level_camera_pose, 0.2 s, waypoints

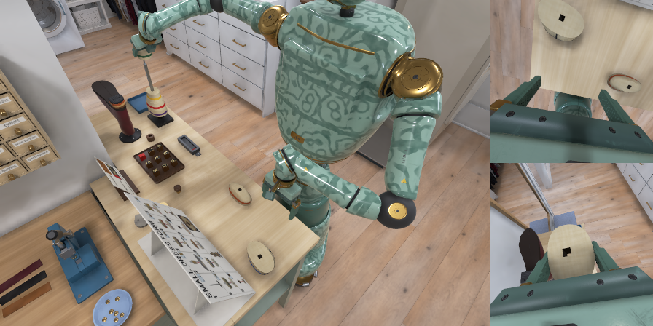R -442 539 1159, -46 71 53, 75 0 66, 70. L 111 762 511, -4 100 -4, -67 0 74, 110. Base. Camera 1722, 0 74 68, 100 0 0
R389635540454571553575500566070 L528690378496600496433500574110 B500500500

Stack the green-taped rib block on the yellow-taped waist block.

R386640543452571551573500568061
